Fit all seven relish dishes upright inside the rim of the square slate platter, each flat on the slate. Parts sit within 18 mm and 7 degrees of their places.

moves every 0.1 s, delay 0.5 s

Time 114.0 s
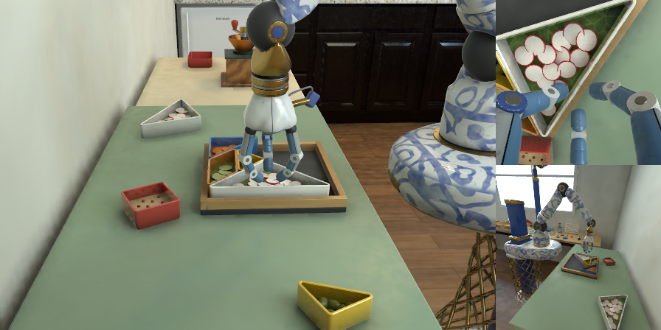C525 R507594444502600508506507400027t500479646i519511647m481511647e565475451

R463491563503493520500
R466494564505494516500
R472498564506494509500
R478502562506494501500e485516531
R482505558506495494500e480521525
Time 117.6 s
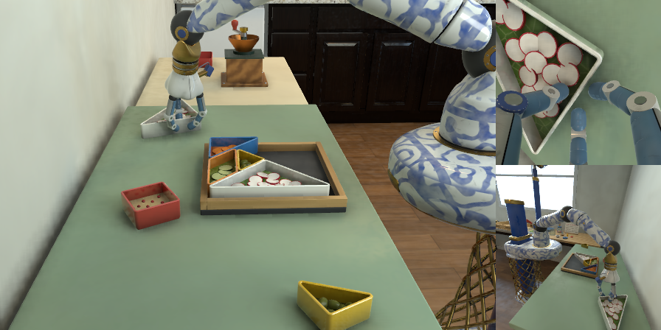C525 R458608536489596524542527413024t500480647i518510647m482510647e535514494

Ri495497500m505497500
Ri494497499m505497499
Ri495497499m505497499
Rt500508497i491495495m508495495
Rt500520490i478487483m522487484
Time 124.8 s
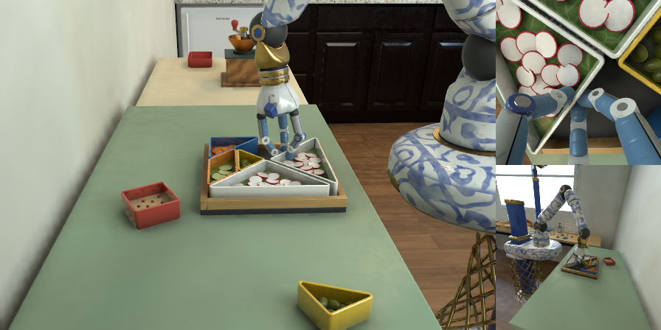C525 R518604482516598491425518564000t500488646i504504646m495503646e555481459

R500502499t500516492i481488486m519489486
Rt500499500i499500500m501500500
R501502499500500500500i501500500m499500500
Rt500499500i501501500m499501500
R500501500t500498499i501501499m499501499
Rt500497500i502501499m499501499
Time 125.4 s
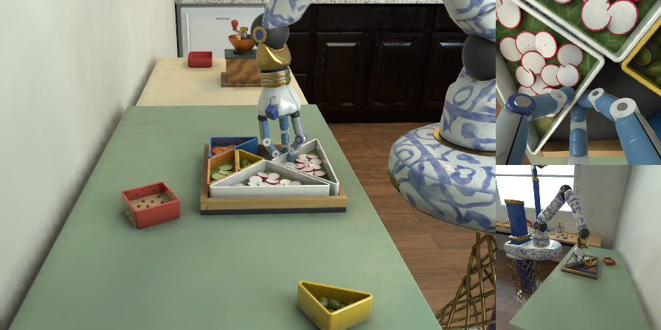C525 R519604482516598491425518564000t500488646i504504646m495503645e555481459

Rt500490500i511505500m491505500
Rt500485501i514507501m488507501
Rt500486501i512506501m489506501
Rt500496500
Rt500503500
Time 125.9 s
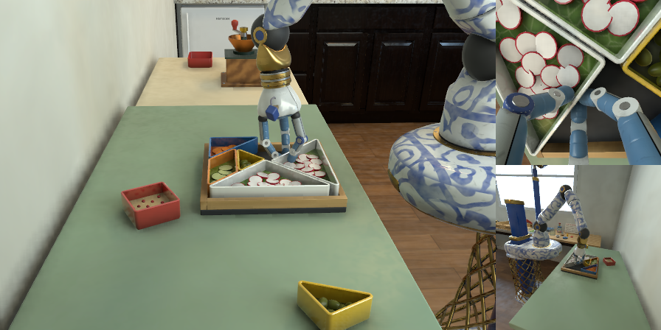C525 R519604481516598491425518564005t500486646i506505647m492505646e555481459

Rt500506500m498501500
R500498500
R500495500m499500500
R501489500
R501482500
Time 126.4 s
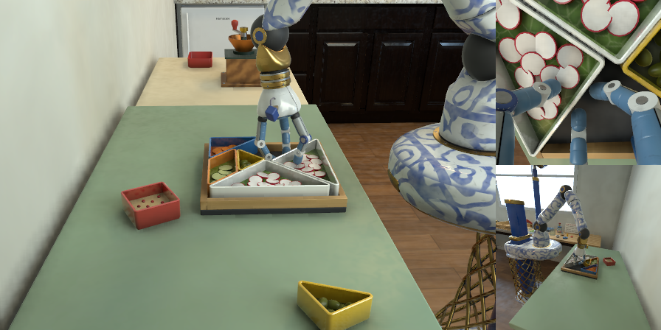C525 R519604481516598491425518564034t500470646i520512647m481512647e555481459

R499480499t500501500i499499500m501499500
R497481497
R487485492502502502500
R470491485504504506500e499503484
R456494474506505511500e498505478
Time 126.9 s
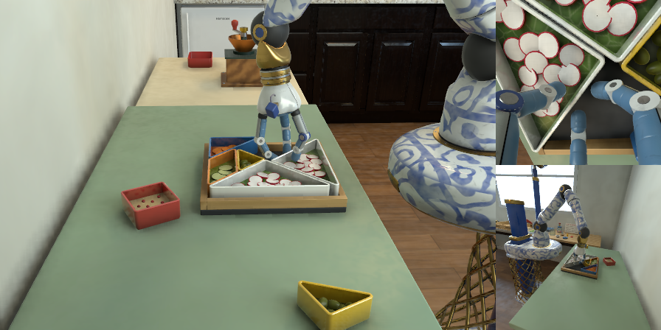C525 R519602481516598491425518564032t500476646i521512647m479512647e557479459

R447491463507507517500
R446489456507508520500
R445491451508508521500
R447498448510509517500
R452506448512510510500
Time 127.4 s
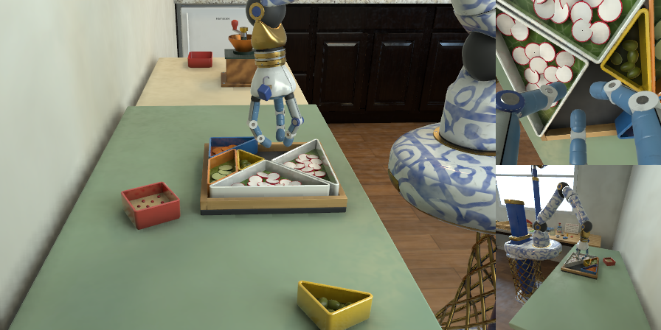C525 R512593478511599493426513566030t500477646i520512647m480511647e561477456

R456513451515510505500
R461516455516509502500
R469515463514508502500
R479511473511506503500
R488506484507504504500
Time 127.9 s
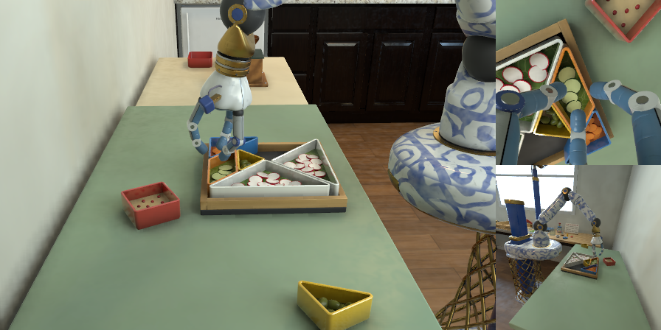C525 R481589454479597510438479576030t500477646i520512647m480511647e561482437

R495503493
R499501498501500502500
hold
hold
hold
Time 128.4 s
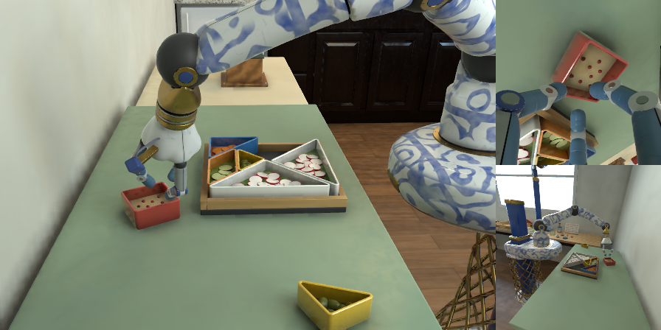C525 R462595433477590538452455576030t500477646i520511647m480511647e553511414

R499502501
R499505502
R498511504
R497516505
R497519503
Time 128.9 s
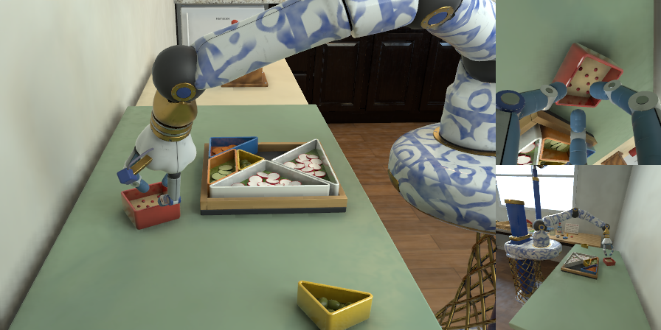C525 R460596431475587541455452575030t500477646i520511647m480511647e553514412

R499519501
R500513500500500500500e499511496
R500507501e500507497
hold
hold
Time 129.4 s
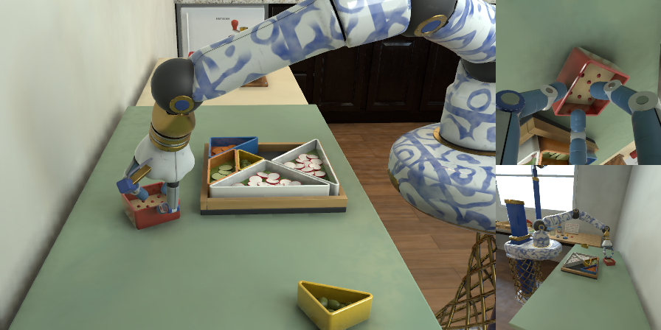C525 R459602432475587541455452575030t500477646i520511647m480511647e551516412

Rt500502500i497498500m501498500
Rt500504500i495497500m503497500
Rt500504500m504497500
Rt500499500i495497500m504497500
Rt500499500i495496499m504497500
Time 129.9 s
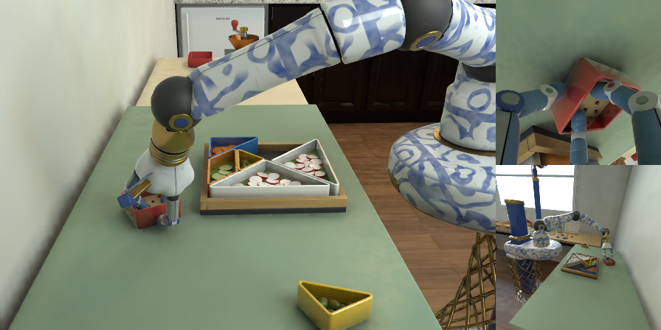C525 R459606433475587542455451575029t500477646i519511647m481512646e550521411

R500501500i495496499m504497500
Ri495496499m504497500
Ri496496500m505497500
Ri496497500m505496500
Ri496496500m505496499
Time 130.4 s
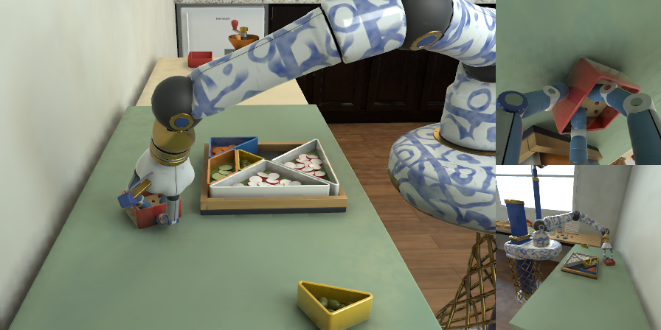C525 R459606432475587542455451575022t500479647i515510647m485509647e550521411

Ri495496499m505495499
Ri495496499m506495499
Ri495496499
Rt500506498i493494496m507495496
Rt500519491i478486483m521486483
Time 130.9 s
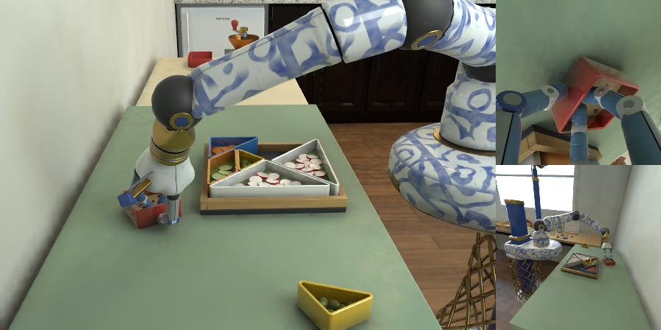C525 R459606432475587542455451575014t500478647i509506647m490508648e550521411

Rt500526486i470481473m530481473
Rt500519490i476485480m524486481
R500502501t500512494i481490486m519490487
R500500501t500508496i486493491m514493491
R500496501t500504498i491496495m509496495
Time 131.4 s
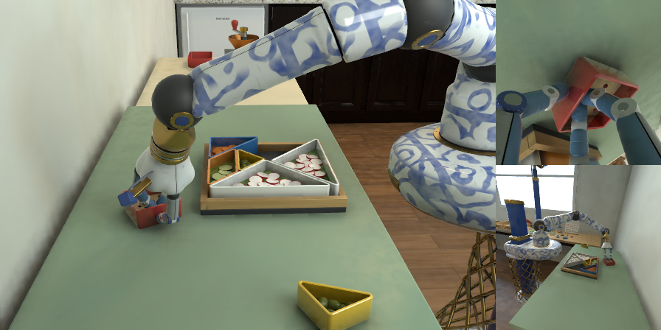C525 R459606432475587542455451575008t500480646i506505647m494505647e550520411

R500491501t500502499i494497497m506498497
R500485501
R500481500t500503499
R500479500i493497496
R500480500501500500500
R500485500
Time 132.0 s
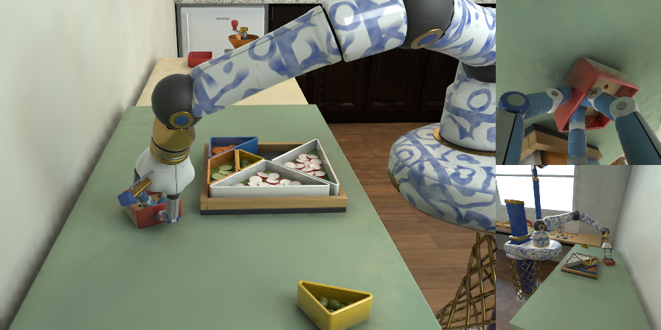C525 R459605432475588541455452575003t500483645i505502646m494502645e550520411

R500490500
R500495500
R500498500
hold
hold
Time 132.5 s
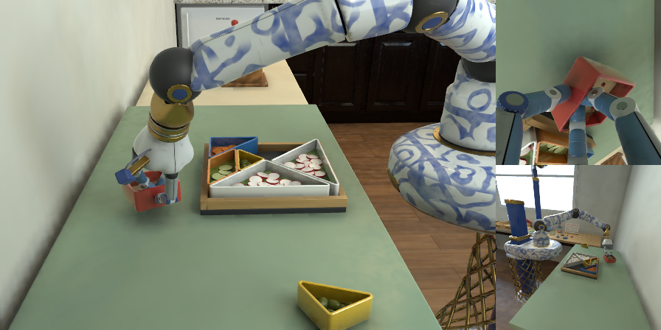C525 R459596433475587542455451575004t500482645i505502646m494502646e552515412

R502499502501499501500
R501499503501496501500
R490498501501491502500
R478498501502485503500
R481498511502477504500
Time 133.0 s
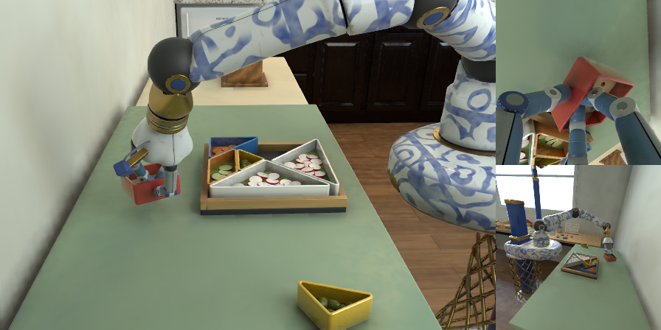C525 R459594432475587542455451575004t500482645i505502646m493503646e552514412

R492496525502470505500
R505494539501465504500
R513494548501464503500
R517493547501468503500
R517493542500474502500
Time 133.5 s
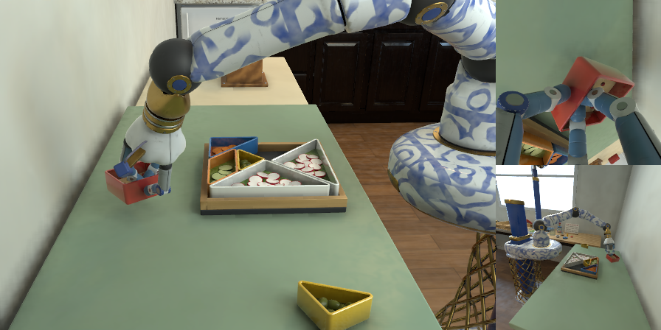C525 R453594434465586538443448564005t500482645i505503646m493503646e552513413

R516493541500476501500e503473584
R518493540500478500500e509482582
R523494539501479500500e515488582
R527495539500479500500e521494579
R530496540500478500500e527499576
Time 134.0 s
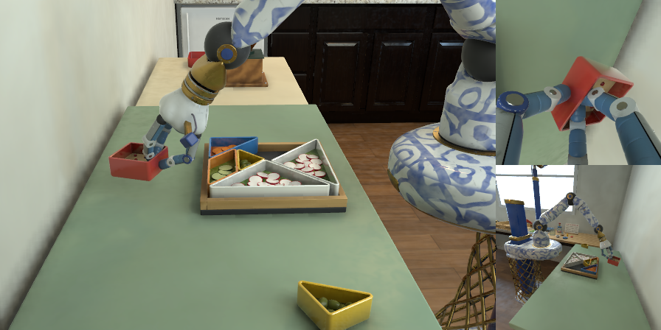C525 R458592457445583509418444516005t500482645i505503646m493503646e553484448

R538497542500476500500e535503573
R544498542499475500500e541506566
R553498539499473500500
R562500534499472500500
R563501521499475499500
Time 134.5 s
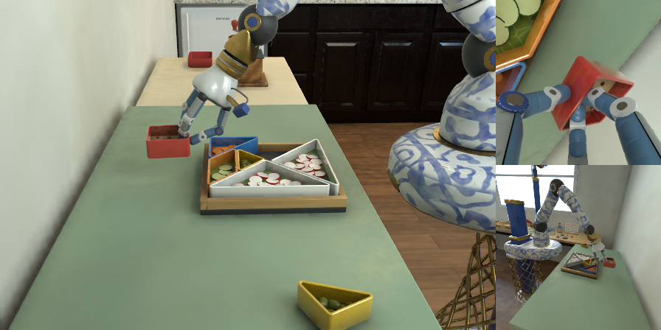C525 R470590476446583489418445485005t500482645i505503646m493503646e560478482

R558503507499480499500
R542504497499487499500
R527504494499493499500
R513503495
R504501498498499499500
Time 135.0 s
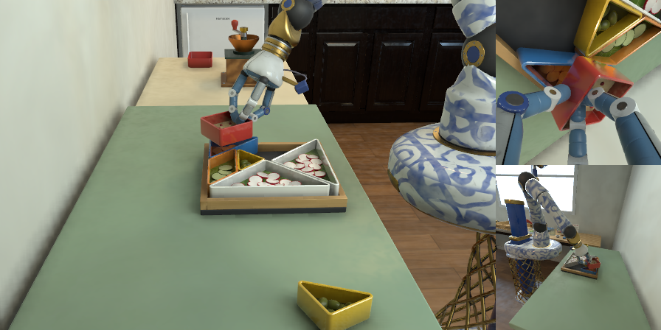C525 R499589495456583466435444448005t500482646i505503646m493503646e583480514

hold
hold
R501502498499500501500
R501504496498501502500
R501504496
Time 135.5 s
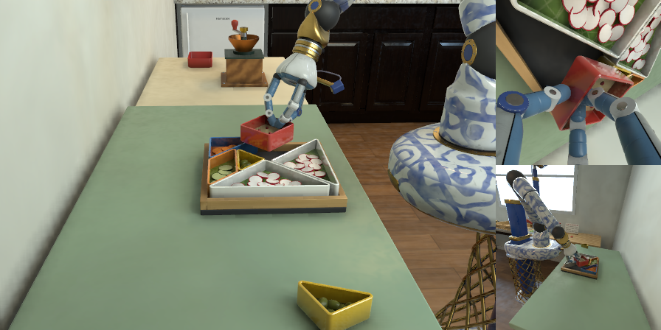C525 R515591494463583458444445438005t500482646i505503646m493503646e596480518

R500504497499501501500
R500506499
R500508500
R500510500
R500511500
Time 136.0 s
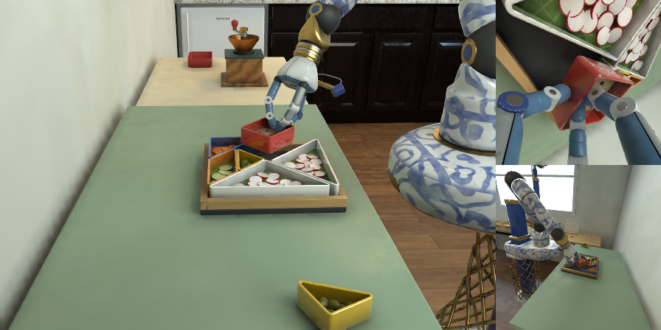C525 R515592492462582457445442440005t500482646i505503646m493503646e596482521

R500511500
R500510500
R500509500
R500508499
R499506499
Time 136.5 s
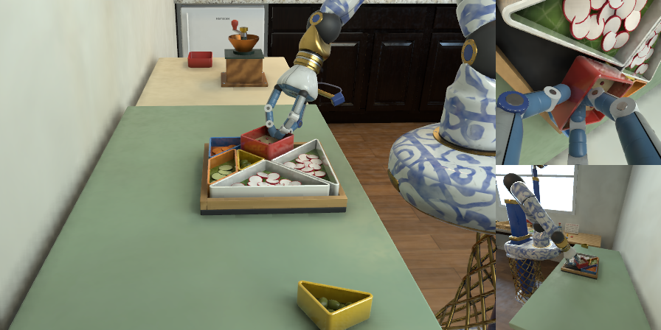C525 R515598492461581456445442440005t500482646i505503646m493503646e594485525

R499505500
R499503500
R500501500
hold
hold
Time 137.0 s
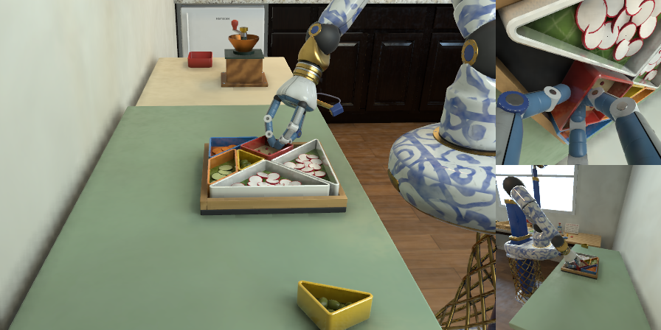C525 R515602491462581456445442440005t500482646i505503646m493503646e592489527

hold
Ri495497497m505498497
Rt500501500i502501499m498501499
Rt500497501i510506500m491506500
Rt500496501i513507500m489507500
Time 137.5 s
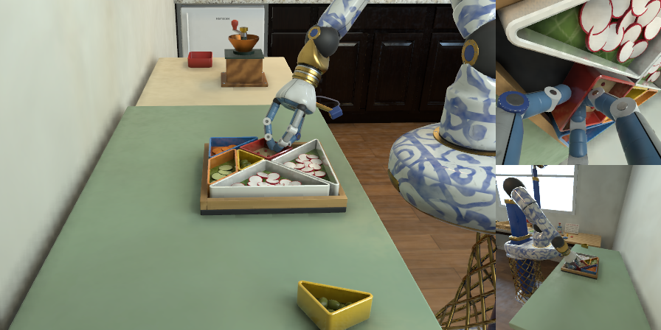C525 R515604491462581456445442440005t500482645i505503646m493503646e591490528

Ri513506501m489506501
Rt500498501i507504501m494503501
Ri502501500
hold
R500498500
R500495499
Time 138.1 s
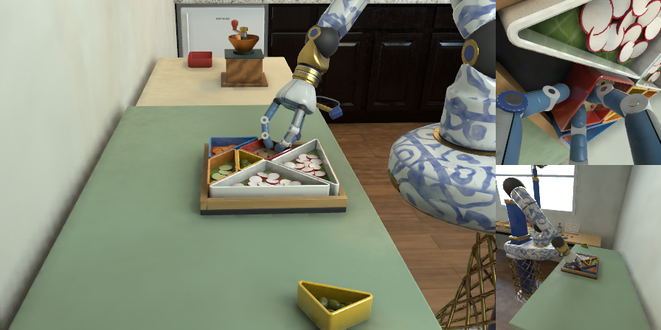C525 R515604491462581456445442440020t500480646i514509646m485509646e591490528

R500490499
R500483500
R500480499t500503499i498499499m502499499
R500482496500499500500t500508497i491495496m510494496
R488486496502498500500t500502499i498499499m503498499
R467491499503498500500t500507497i491495496m509495496
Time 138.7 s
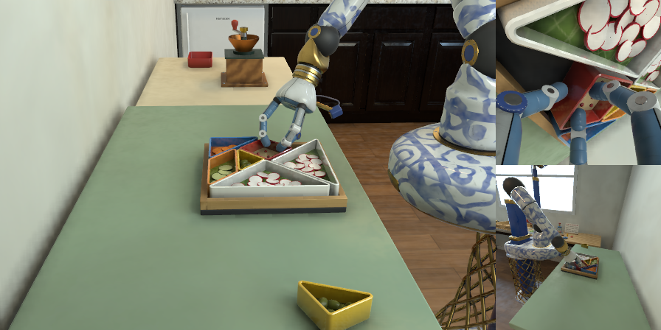C525 R515603491461581456445442440027t500478647i518511647m481511647e592489527

R453495489505498501500t500498501i503502502m497502502
R452495468508497502500t500502499i497498499m503498499
R459493447510497504500t500496502i505503503m495503503
R470492431511497505500
R480491425511497505500
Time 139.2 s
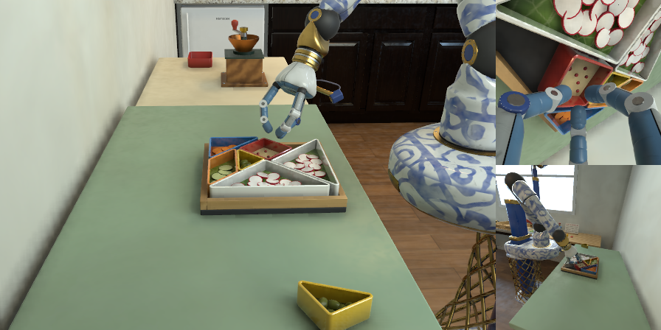C525 R511593490462582458446443438016t500483645i514508644m487507645e589483520

R486492422510497505500
R491494422508497503500
R498495420508497502500e493493427
R507496419508496500500
R518498420507495498500
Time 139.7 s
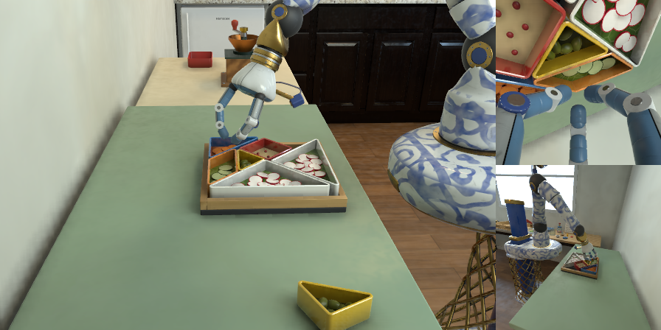C525 R490591470461586468452451428018t500482646i515509646m486508646e572479503

R527501422506494495500
R536505426505493491500
R539508433504492487500
R539509440503492485500
R540510448502491485500
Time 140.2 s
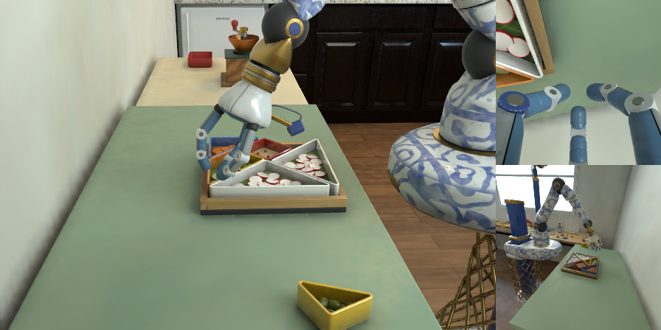C525 R487588428459589480459462417021t500481646i516509646m484509647e565473463

R543509460502491487500
R541506473502493490500
R535503482502495493500
R526502491502496495500
R517501499
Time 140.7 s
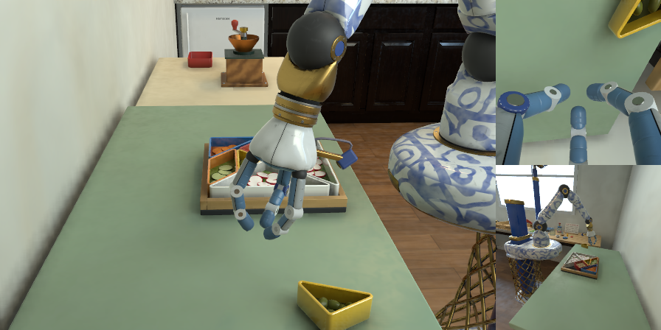C525 R505591390478596485465478409021t500481646i516510646m484509647e566477441

R510500503500499499500
hold
hold
hold
R499502500
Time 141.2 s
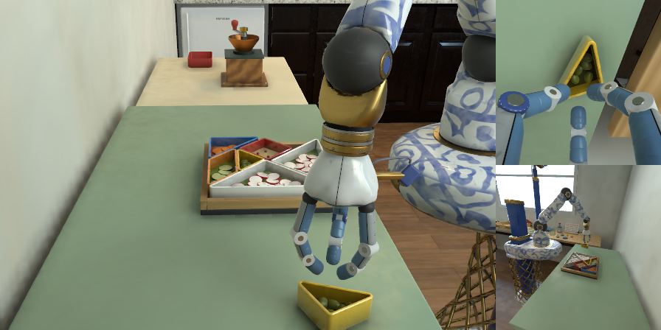C525 R526594376496599488473487405021t500481646i516510646m484509647e566480435

R498505500
R496512500
R495518500
R497520500
R499519500
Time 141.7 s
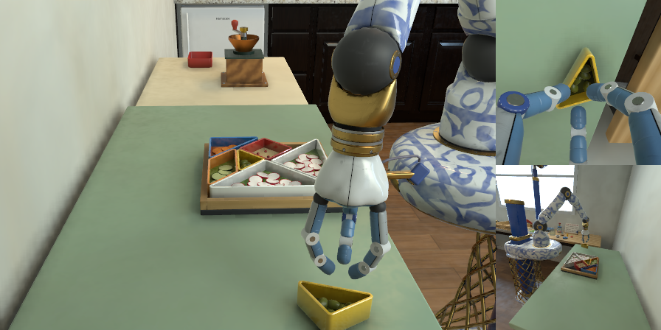C525 R528595377497599488473488404021t500481646i516510646m484509647e567479435

R500513501
R500508501
hold
hold
R500501499m498501501
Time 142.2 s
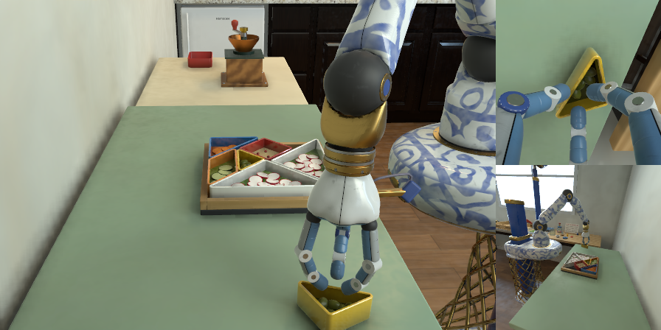C525 R527602377497599488473488404021t500481646i516510646m484509647e564483433

Rt500504500i497498500m503498500
hold
Rt500504500m504498500
Rt500504500i497498500m504498500
Rt500504500i497498500m504498500
Rt500499500i497498500m504498500
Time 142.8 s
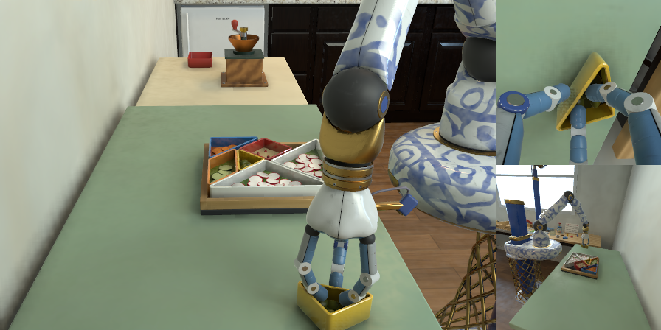C525 R527606377496599488474487404019t500481646i515509646m485508646e562484431

Rt500499500i496498500m504497500
Ri496498500m505497500
Ri496497500m505497500
Ri496497500
Rt500501499i499499499m502498498
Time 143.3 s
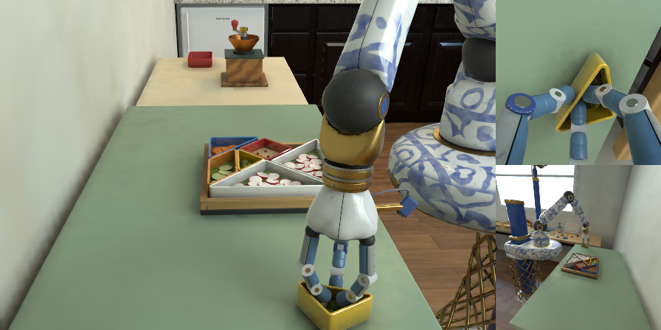C525 R527606377497599488473488404009t500487647i511507646m490506647e562485431

Rt500513494i485491490m516490488
Rt500524486i473484476m529483474
Rt500530479i465480465m536479463
Rt500529480i466481466
R500498500m534480465
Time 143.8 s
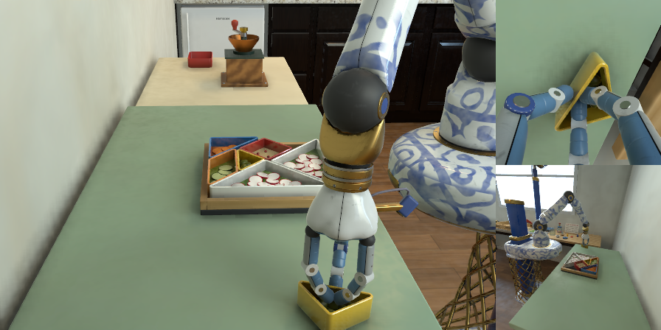C525 R527606377497599488473488404005t500485647i508504648m494504648e562485431

R500495500i467481467
R500491500
R500487501
R500483501
R500480500
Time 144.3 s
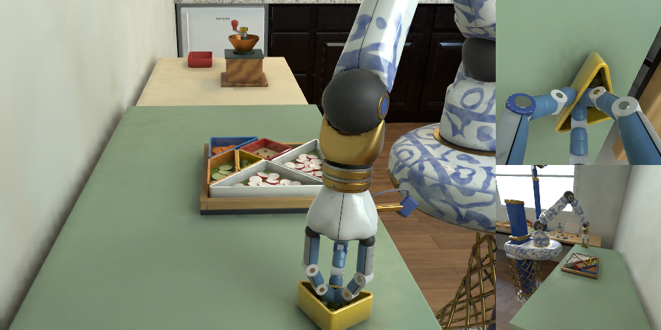C525 R527606377497599488473488404000t500488645i506503645m496503646e562485431

R501480500
R501483500
R500488501
R500493500
R500497500
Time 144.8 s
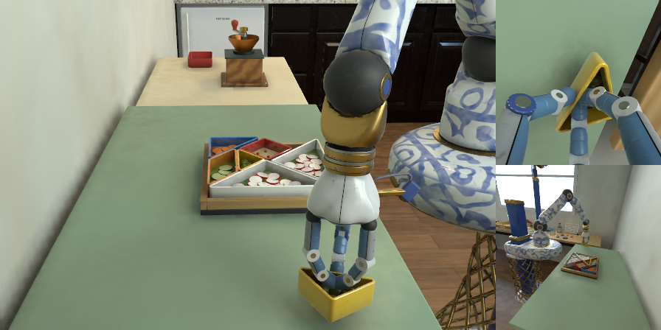C525 R526600377496599488473488404000t500488645i506503645m496503646e564482433

hold
hold
R500499502
R499499505500499500500
R496499512
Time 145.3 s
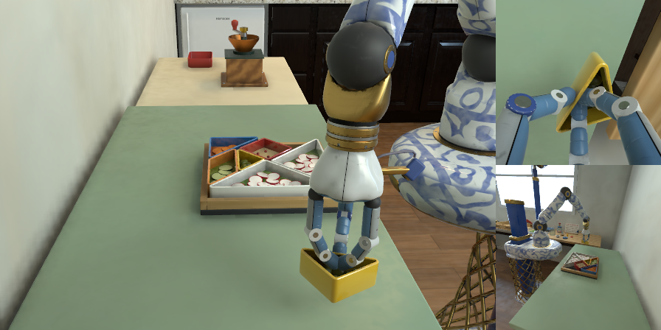C525 R527593377497599488473488404000t500488645i506503645m496503646e567479436

R492499520501498499500
R489498532501497499500
R487497543500497500500
R488495554500496500500
R489494561501495500500
R490493564501495500500
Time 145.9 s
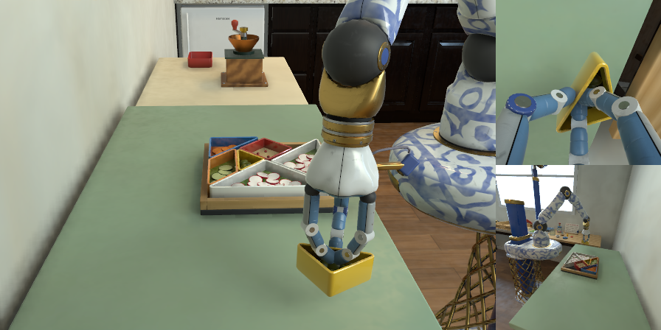C525 R525593381497599488475488404000t500488645i506503645m496503646e567478437

R490493565501496500500
R490493568501496500500
R492495568501495500500
R495497569501495500500
R497499571501496500500
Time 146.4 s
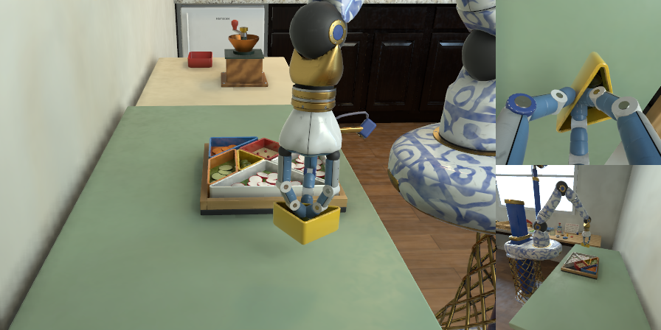C525 R519591408499599488482488402000t500488645i506503645m496503646e567473452

R500501571501496500500
R503501571501495500500
R505501569501495500500
R505501568501496500500
R507501562501496500500
